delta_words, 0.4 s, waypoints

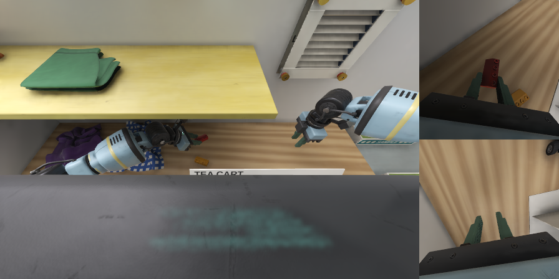R 373 503 321, 0 100 0, 0 0 -100, 31. L -61 561 364, 61 71 35, 49 0 -87, 31. Base. Head 0 57. Camera 625, 0 84 55, 100 0 0

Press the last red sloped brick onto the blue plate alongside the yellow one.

R right 0 L right 145 down 25 near 28 cw 15 close 19 B500500500 E500499
